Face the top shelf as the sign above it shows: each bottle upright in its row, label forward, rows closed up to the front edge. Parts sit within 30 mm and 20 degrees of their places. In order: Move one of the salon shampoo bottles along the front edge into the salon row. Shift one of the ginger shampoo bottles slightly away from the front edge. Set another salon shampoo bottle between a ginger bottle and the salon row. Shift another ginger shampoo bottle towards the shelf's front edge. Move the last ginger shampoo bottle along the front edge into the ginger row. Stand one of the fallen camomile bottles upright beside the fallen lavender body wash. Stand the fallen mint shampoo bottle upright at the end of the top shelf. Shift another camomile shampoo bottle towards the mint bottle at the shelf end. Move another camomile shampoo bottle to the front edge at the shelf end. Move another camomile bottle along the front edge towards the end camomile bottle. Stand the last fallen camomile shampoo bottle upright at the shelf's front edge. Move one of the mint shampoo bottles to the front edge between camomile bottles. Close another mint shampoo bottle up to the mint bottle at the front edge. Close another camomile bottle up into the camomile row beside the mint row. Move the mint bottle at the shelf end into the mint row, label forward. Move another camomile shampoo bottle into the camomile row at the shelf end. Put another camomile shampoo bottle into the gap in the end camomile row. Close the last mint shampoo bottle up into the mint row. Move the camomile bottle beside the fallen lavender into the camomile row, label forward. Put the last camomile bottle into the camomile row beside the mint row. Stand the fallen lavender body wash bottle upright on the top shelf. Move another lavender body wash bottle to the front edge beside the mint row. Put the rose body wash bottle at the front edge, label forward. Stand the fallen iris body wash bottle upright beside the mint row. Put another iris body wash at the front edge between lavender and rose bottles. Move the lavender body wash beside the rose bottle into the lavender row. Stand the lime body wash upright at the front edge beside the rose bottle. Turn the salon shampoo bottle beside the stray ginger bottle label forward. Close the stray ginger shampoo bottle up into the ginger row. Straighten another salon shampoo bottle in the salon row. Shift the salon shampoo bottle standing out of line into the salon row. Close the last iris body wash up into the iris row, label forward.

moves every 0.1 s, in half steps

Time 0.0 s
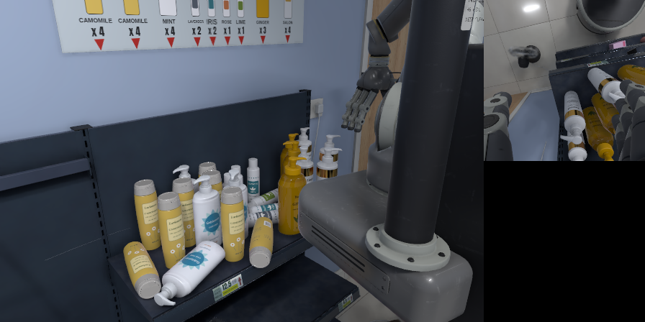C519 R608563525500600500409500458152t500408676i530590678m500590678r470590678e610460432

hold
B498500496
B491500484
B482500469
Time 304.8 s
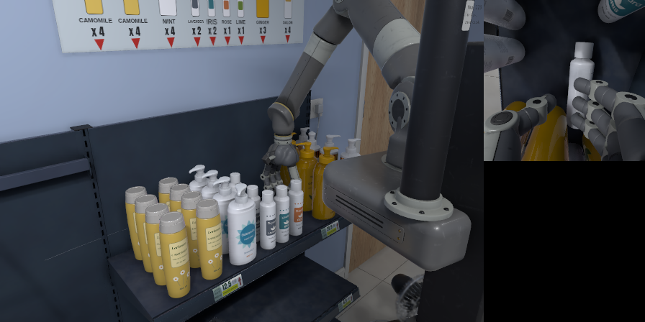C519 R534625523500600500430500572023t500476676i530522678m500522678r470522678e575474482

R498552501
R498538501e494528516
R494518505
R488504512
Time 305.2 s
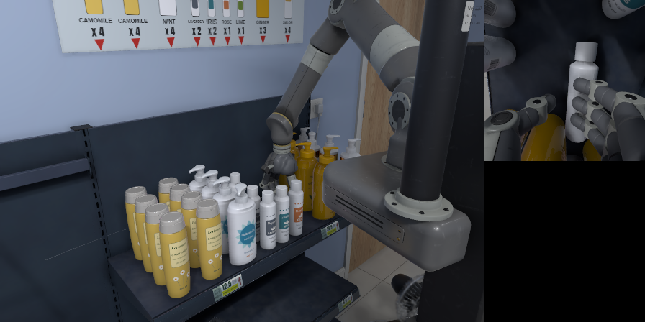C519 R533631525500600500430500572023t500476676i530521678m500521678r470521677e573481485

R483500516
R482502517i500502501
R482504517m500502501r500502501
R483504515
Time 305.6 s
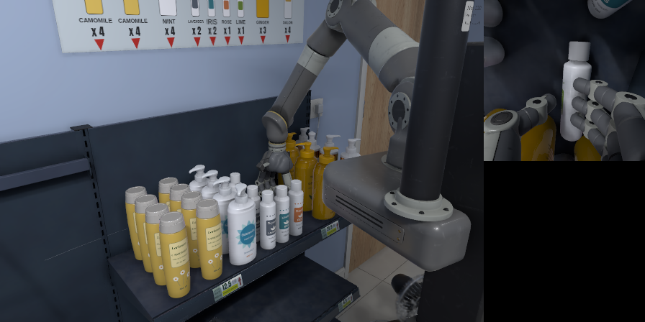C519 R529631529499600500430499572023t500475676i530521678m500521678r470522678e572483486

R484506514i500503501r500502501
R489506509m500502501r500502501
R495504503m500502501
R499502498
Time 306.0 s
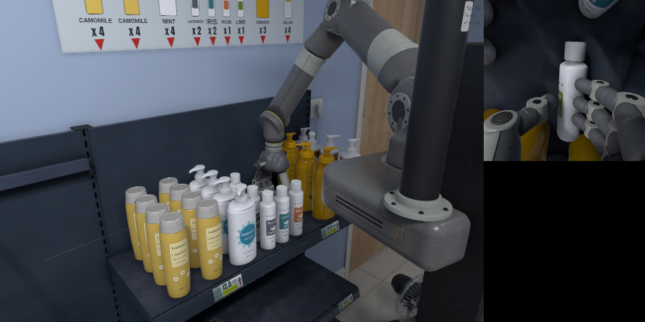C519 R527631530500600501430499572025t500475676i530524678m500523678r470523679e571484487

R502500499
R500498500i500499500
R500496500
R500494500m500499500r500499500
R500486500
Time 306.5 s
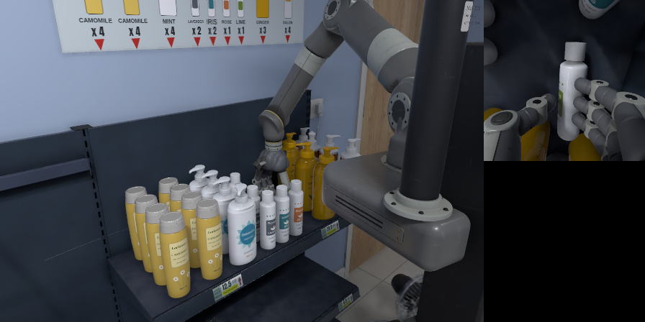C519 R527630530500600500430500571025t500475676i530523678m500524679r470523679e571484487

R500476500
R502462499
R501456497
R499470498
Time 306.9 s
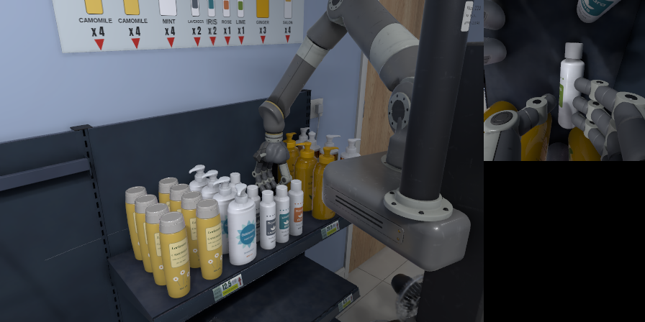C519 R527622530500600501430499571024t500475676i530523678m500523679r470523679e572479484

R500490500
hold
hold
R500474500
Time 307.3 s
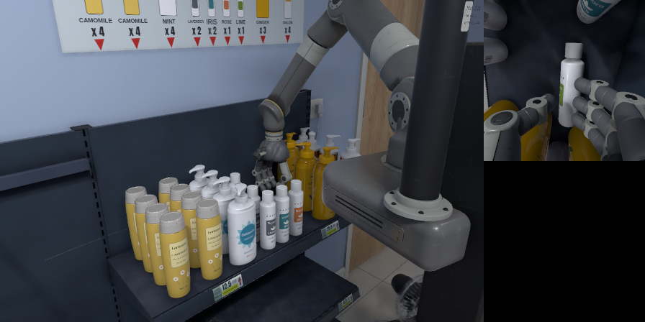C519 R527621530500600500430500572024t500475676i530523678m500523679r470523679e573478484

R498444501
R500410500
R502386499
R502374499e526438451
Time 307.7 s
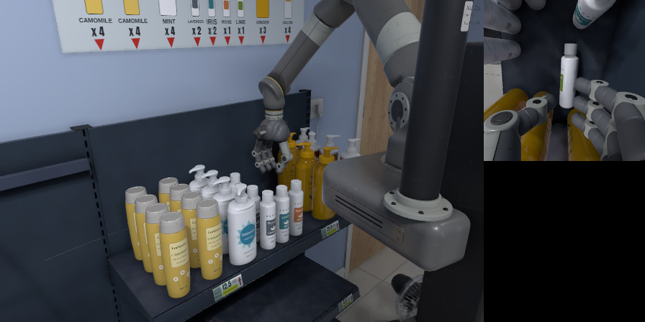C519 R527600530500600501430499571024t500475676i530523678m500523679r470523679e576467476

R499372498e525444449
R498370501e518448448
R498370501e513452448
R500370500e510456449
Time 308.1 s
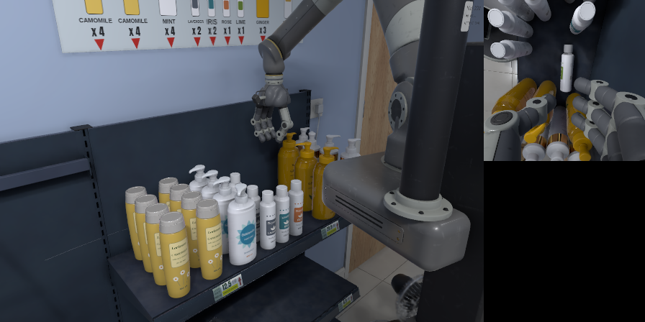C519 R527572530500600501430499571024t500475676i530523678m500523679r470523679e581455464

R500374500e507464453
R500386500e504472461
R500402500e501480469
R500430500e500488480
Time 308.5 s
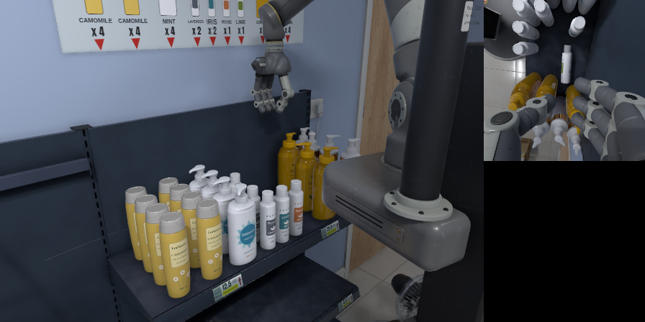C519 R527548530500600501430499571024t500475676i530523678m500523679r470523679e582448454

R500458500
R501480502
hold
hold
hold
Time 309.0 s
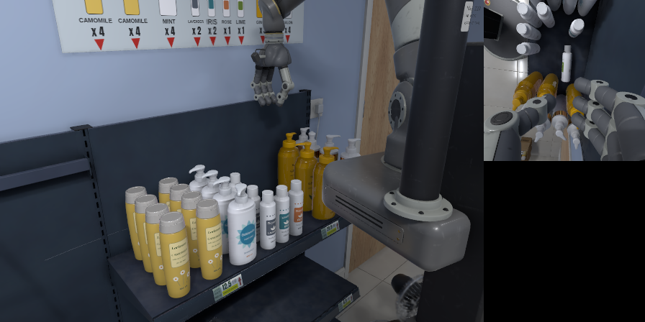C519 R527544530500600500430500572024t500475676i530523678m500523679r470523679e582447453

Ri500501500
Rt500490503i500514504m500509502r500515503
Rt500468507i500547505m500531506r500543505
Rt500447504i500576493m500549503r500571495
Rt500443497i500581477m500555497r500574483
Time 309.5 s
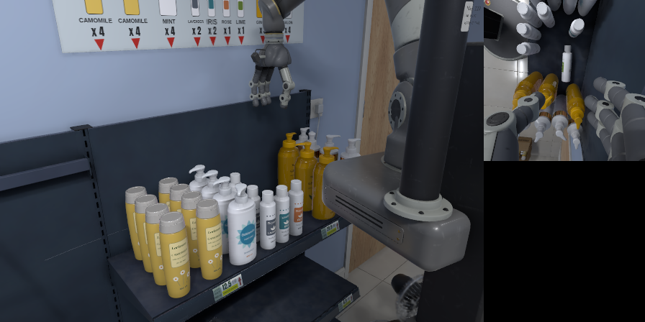C519 R527544530500600500430500572061t500458682i530553685m500542684r470551684e582447453

Rt500461494i500555475m500539494r500551481
Rt500478494r500525486
Rt500489495i500511491m500507497r500516489
Rt500494498r500512490
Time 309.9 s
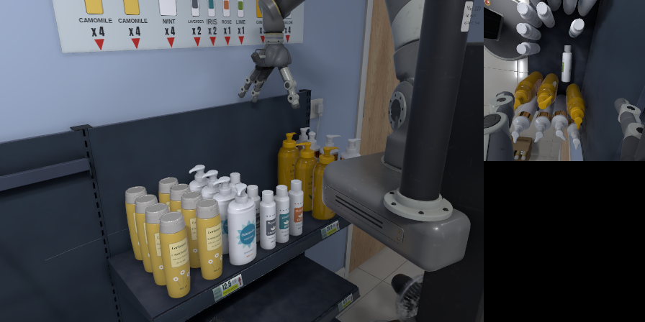C519 R527544530500600500430500572152t500410677i530622659m500590679r470617664e582447453

Rt500501498m500497499
R499502498500504500500t500511500m500488500
R500502496501508502500m500488500
R500502496501512502500t500510499m500489500
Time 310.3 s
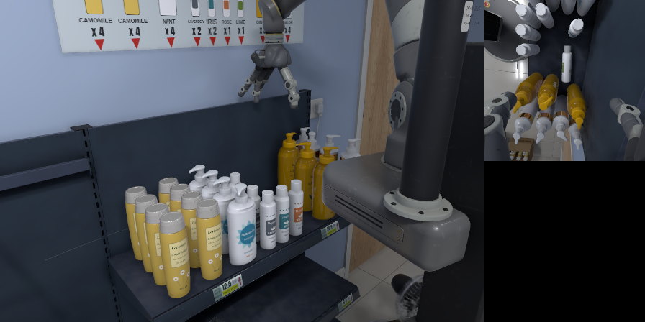C519 R527545530499600500432499574139t500417677i530625657m500579678r470620661e582447452

R500502496501512502500t500508499m500489500
R499504494501512502500t500507499m500489499
R501506493502514504500t500506500m500489500
R500506491503518503500t500507500m500488500
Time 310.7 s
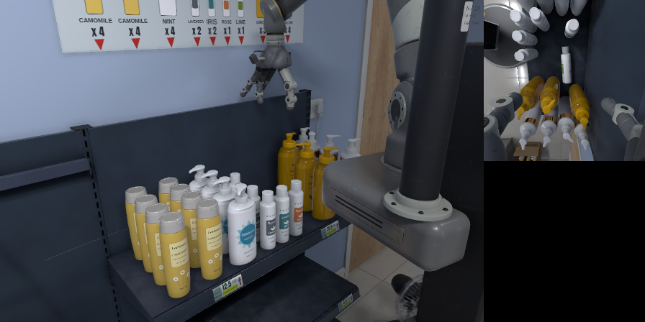C519 R527546529498600501440497580117t500426676i530625657m500566678r470619662e582446451

R500506491503520503500t500508500m500487500
R499508489502522504500t500508500m500488500
R499508489502524504500t500509500m500488500
R499510489503524503500t500509500m500488500
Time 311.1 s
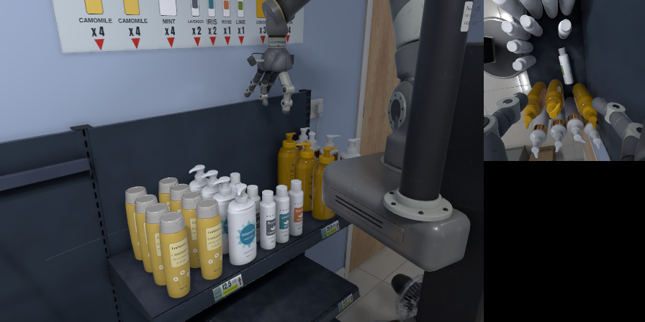C519 R527547527496600504455495589094t500434676i530625657m500551678r470619662e582444447

R498510490503524503500t500509500m500488500
R498510490503524503500t500510500m500488500
R498510492502522504500t500510500m500488500
R498512492502522504500t500510500m500495500
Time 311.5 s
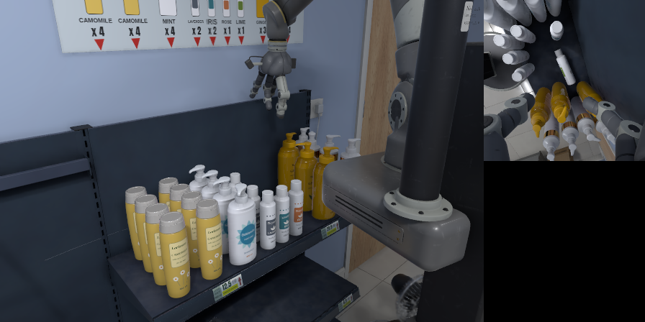C519 R526550525495600507472492596069t500445676i530625657m500537678r470619662e581442444

R497514493503524501500t500511500m500495500
R495514494503524501500t500511500m500496500
R495514494503522501500t500512500
R496516495503524501500t500512500
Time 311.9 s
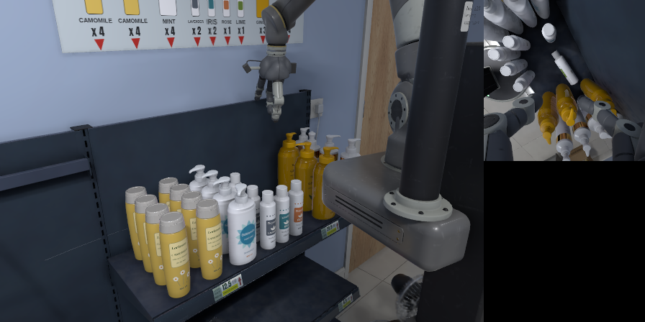C519 R525553523495599510490490599051t500457676i530625657m500531678r470619662e580442443

R494518496501524502500t500503499m500495499
R493520494501522502500t500511497i500497503m500482495r500502498
R493520494500524500500t500503499i500499500m500498499r500505495
R491520495500524500500t500511498i500498502m500492497r500503497
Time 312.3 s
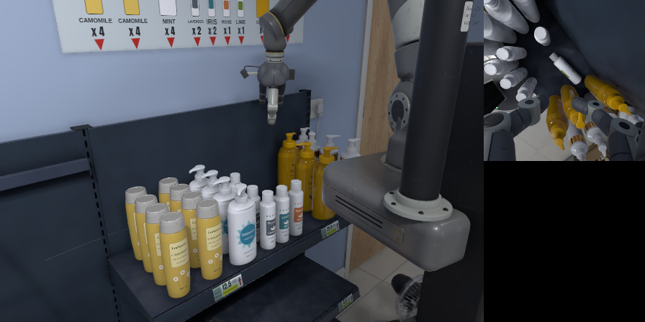C519 R524557522496599511509489599031t500466675i530623659m500520675r470618663e578442444

R490520498501524502500t500501501i500502498m500510503r500509492
R492522497503524501500
R492522497502524499500r500505496
R490522498500524500500i500503497r500502498
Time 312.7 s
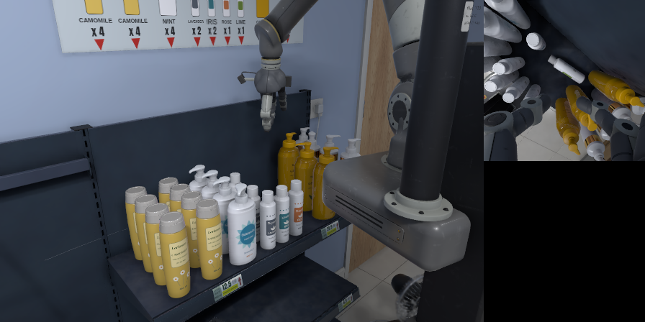C519 R522562521498599512527488596038t500468676i530622659m500529678r470625657e575443445

R491522500500524500500
R493524499500524500500
R492524497500524500500
R490522498501524502500
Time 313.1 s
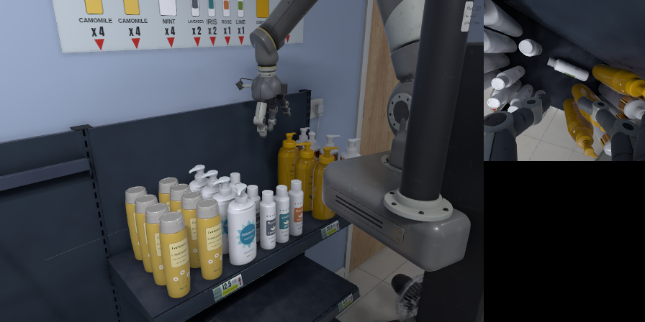C519 R520567521501599512545489589039t500468676i530623659m500530678r470625657e571445448

R488522499501524502500i500503497e491508513
R490524498500524500500
R490524498500524500500
R488522499500524500500
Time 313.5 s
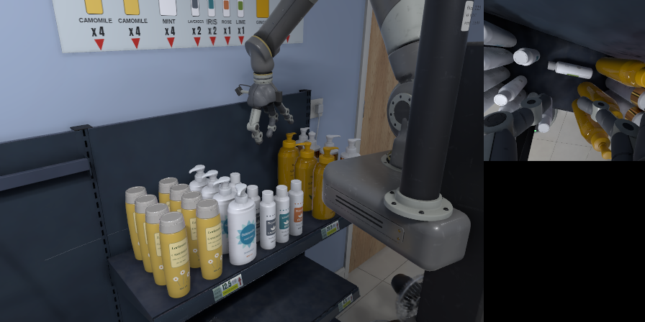C519 R518572521502599512561489579039t500468676i530622659m500530678r470625657e568447450

R488522499500524500500
R489524501501524502500
R491524500501524502500
R490524498500526500500
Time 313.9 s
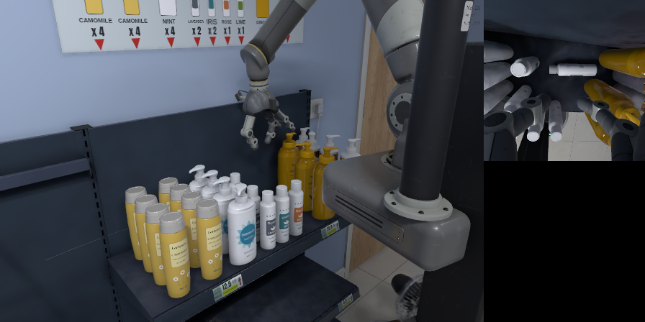C519 R516578521504599511575489566039t500468676i530622659m500530678r470625657e564450453

R490524498500524500500
R491524500500524500500
R491524500501524502500
R492524502501524502500
